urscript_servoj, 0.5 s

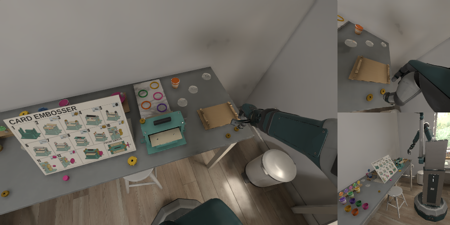R joints -48 20 120 3 0, 394 399 1012, 0 0 -100, 67 74 0, 22, tips 16 22 124, 15 73 125, 6 44 74. Torso joints 681. Base. Head 64 58. Camera -30 235 1618, 23 48 -85, 90 -43 0
servoj([-0.8431, 0.3505, 2.0991, 0.0482, 0.0057])
rq_move(197)
set_thumb([0.016, 0.022, 0.124])
set_index([0.015, 0.073, 0.125])
set_middle([0.006, 0.044, 0.074])
set_torso([0.681])
set_base([0.000, 0.000, 0.0000])
set_head([1.1217, 1.0131])

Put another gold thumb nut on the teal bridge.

servoj([-0.8442, 0.4481, 2.1166, -0.0670, 0.0063])
rq_move(198)
set_thumb([0.016, 0.021, 0.124])
set_middle([0.006, 0.043, 0.073])
set_base([0.000, 0.000, 0.0004])
set_head([1.1204, 1.0130])
